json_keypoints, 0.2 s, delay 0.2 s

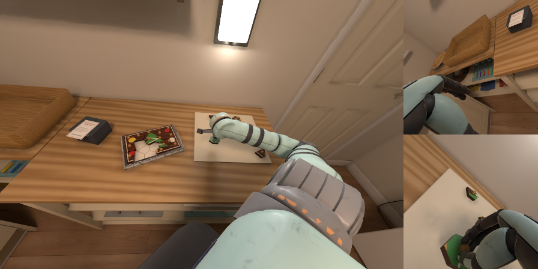R 371 -429 88, 0 0 -100, 57 -82 0, 8, tips 13 30 103, 19 51 105, 6 50 105. L 375 417 302, 0 0 -100, -100 0 0, 81, tips 13 10 103, 18 -89 104, 3 -90 105. Base. Head -42 42. Camera 123 -56 579, 46 -50 -73, -67 -74 9
{"right": {"points": [371.6, -429.0, 207.7, 363.4, -417.5, 87.7, 379.2, -440.5, 87.7], "thumb": [13.2, 30.4, 103.3], "index": [19.3, 51.5, 104.7], "middle": [5.5, 50.5, 104.7]}, "left": {"points": [375.2, 416.8, 422.1, 324.7, 416.9, 302.2, 425.3, 416.8, 302.1], "thumb": [12.7, 10.4, 103.3], "index": [17.8, -89.1, 104.3], "middle": [3.5, -89.5, 105.2]}, "base": [0.0, 0.0, 0.000], "head": [-0.737, 0.727]}

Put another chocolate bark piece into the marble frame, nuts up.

{"right": {"points": [437.1, -427.3, 209.8, 429.4, -421.2, 89.8, 445.0, -433.7, 89.8], "thumb": [13.3, 36.9, 101.1], "index": [18.9, 47.7, 103.2], "middle": [5.3, 47.1, 102.8]}, "left": {"points": [374.9, 416.8, 422.2, 324.5, 416.9, 302.2, 425.1, 416.8, 302.1]}, "base": [0.1, 0.1, 0.000], "head": [-0.736, 0.727]}
